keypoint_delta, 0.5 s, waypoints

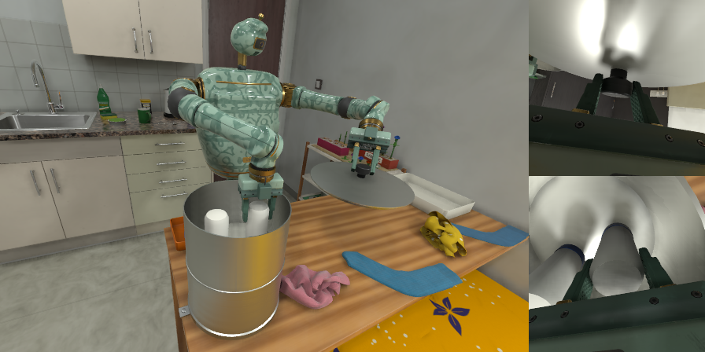R 13 387 573, -1 100 0, 96 1 29, 61. L 301 247 636, -25 67 -70, 94 -2 -35, 39. Base. Camera 1554, 4 42 91, 100 -8 0

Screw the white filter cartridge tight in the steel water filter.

R500501499519500566480500436 L500499501490500502509500495 B500500500
